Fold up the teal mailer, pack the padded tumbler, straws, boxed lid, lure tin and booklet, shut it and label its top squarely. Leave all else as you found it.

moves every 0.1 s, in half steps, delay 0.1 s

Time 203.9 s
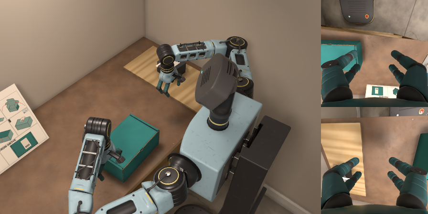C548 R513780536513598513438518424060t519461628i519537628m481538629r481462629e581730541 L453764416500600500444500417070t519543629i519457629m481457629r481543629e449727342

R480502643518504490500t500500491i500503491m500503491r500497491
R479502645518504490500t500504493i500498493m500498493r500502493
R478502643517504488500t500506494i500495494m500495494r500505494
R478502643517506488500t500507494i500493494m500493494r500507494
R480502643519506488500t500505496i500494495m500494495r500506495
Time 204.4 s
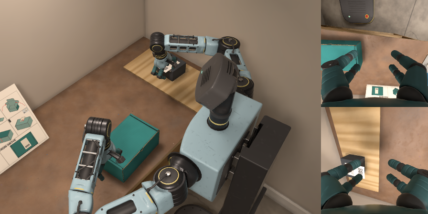C548 R509781564521595521437530428050t519467616i519533617m481534617r481466617e573730541 L453764416500600500444500417070t519543629i519457629m481457629r481543629e449727342

R480508641520504490500t500504497i500495496m500495496r500505496
R481518632518504490500t500501499i500498499m500498499r500502499
R485548604515502493500t500505498i500493497m500493497r500507497
R491574570513502494500t500501499i500498499m500498499r500502499
R497568537510500497500t500504498i500494497m500494497r500506497
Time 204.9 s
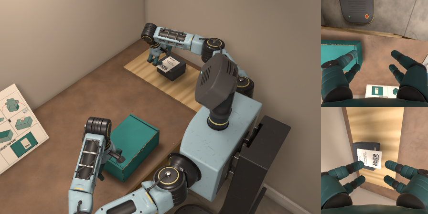C548 R504785592530591528437541434034t519475611i519525611m481525612r481475612e554732537 L453764416500600500444500417070t519543629i519457629m481457629r481543629e449727342

R499544515t500498500i500502500m500502500r500498500
Rr500498500
hold
hold
Rm500501500
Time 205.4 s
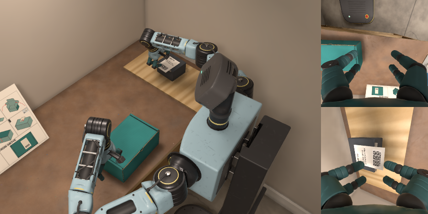C548 R504792595531590531438544435035t519474611i519525611m481526611r481474611e551734536 L453764416500600500443500417070t519543629i519457629m481457629r481543629e449727342

R502504499
R505526503
R506550506
R507568508500502500500
R507574508
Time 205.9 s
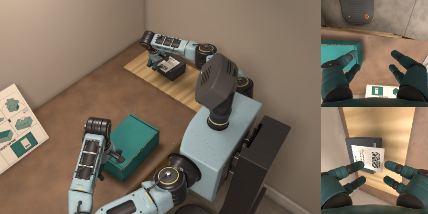C548 R504797596531590532438544435036t519474611i519526611m481527611r481474611e551736536 L453764416500600500444500417070t519543629i519457629m481457629r481543629e449727342

R506568506
R508558504
R511538507
R517520514
R520506517
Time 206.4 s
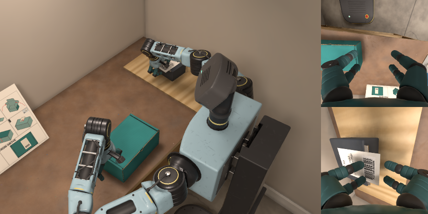C548 R505809598531590531437544436036t519474611i519526611m481527611r481474611e546741532 L453764416500600500444500417070t519543629i519457629m481457629r481543629e449727342

R523498518
R516494512t500502499i500497499m500497499r500503499
R510490505t500503498i500497498m500497498r500502498
R504488499r500502498
R501486496t500504499i500498499m500497499r500502499
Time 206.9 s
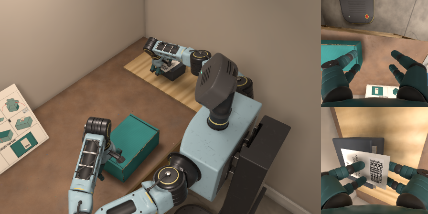C548 R508809601531590531437544436032t519476609i519524610m481525610r481476610e546741532 L453764416500600500444500417070t519543629i519457629m481457629r481543629e449727342

R500488494t500504500i500496500m500496500r500504500
R498492494t500501500i500497499m500498499r500503499
R498494492t500503498i500494497m500495497r500506497
R498496492t500505500i500495500m500495500r500505500
R498496492t500504501
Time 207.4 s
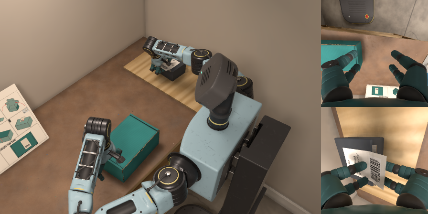C548 R507807600531590531437544436023t519480608i519519608m481520608r481480608e547741533 L453764416500600500444500417070t519543629i519457629m481457629r481543629e449727342

R500496494t500504501i500497501m500496501r500504501
R504490499t500501500i500499500m500499500r500501500
R507482502t500502498i500497498m500497498r500503498
R509482503t500504500i500496500m500496500r500504500
R507486502t500501499i500498499m500498499r500502499
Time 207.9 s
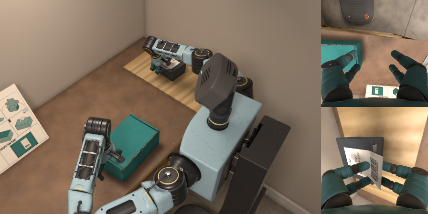C548 R507806600531590531437544436014t519485608i519515608m481515608r481485608e547740533 L453764416500600500443500417070t519543629i519457629m481457629r481543629e449727342

R506490498t500503501i500497501m500497501r500503501
Rt500500501i500500501m500499500r500500501
Rt500502500i500497499m500497499r500503499
Rt500501500i500499500m500499500r500501500
Rt500503498i500496498m500496498r500504498
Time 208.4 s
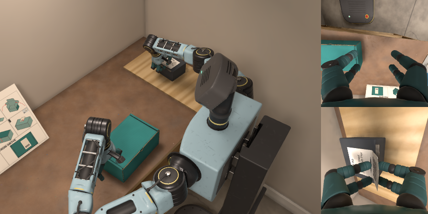C548 R508804600531590531437544436008t519487609i519512608m481512608r481488608e549739534 L453764416500600500444500417070t519543629i519457629m481457629r481543629e449727342

R502498499t500505500i500496501m500496501r500504501
R502496499t500504501r500504501
R501496497t500504501i500496501m500497501r500504501
Rt500504501i500496501m500496501r500504501
Rt500501499i500499499m500499499r500501499
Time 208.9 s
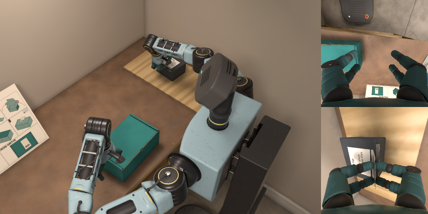C548 R508804601531590531437544436000t519493609i519508609m481508609r481493609e548739534 L453764416500600500444500417070t519543629i519457629m481457629r481543629e449727342

Rt500502498i500497497m500496497r500503497
Rt500503496i500494494m500494494r500506494
hold
hold
hold
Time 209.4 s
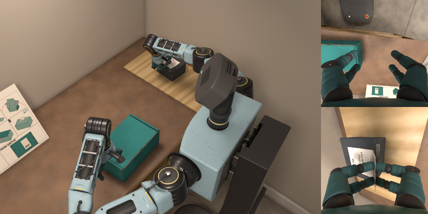C548 R508804601531590531437544436000t519494608i519506608m481506607r481494608e548739534 L453764416500600500444500417070t519543629i519457629m481457629r481543629e449727342

Ri500495497m500495497
hold
R503498495
hold
hold
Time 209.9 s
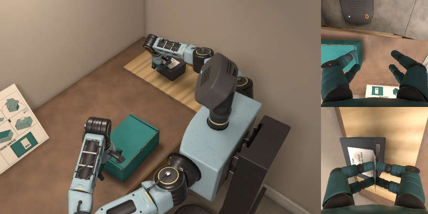C548 R508804600531590531437544436000t519494608i519506608m481506608r481494608e549739534 L453764416500600500444500417070t519543629i519457629m481457629r481543629e449727342

hold
hold
R506488498
R509478501
R512466505
R513460506e509480508
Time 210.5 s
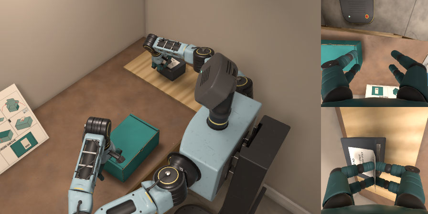C548 R508803601531590531437544436000t519494608i519506608m481506608r481494608e549739535 L453764416500600500444500417070t519543629i519457629m481457629r481543629e449727342

R516452510e509472510
R518446511e511474509
R519434513e514468510
R519428513e517470507
R511424496500494500500
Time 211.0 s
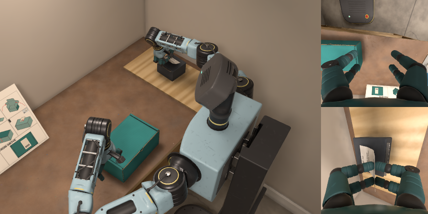C548 R511794603531590532437544436000t519494608i519506608m481506608r481494608e553734537 L453764416500600500444500417070t519543629i519457629m481457629r481543629e449727342

R500428473500486500500
R482440436502474499500
R470458405502464499500
R459470383502456499500
R456476374500454500500
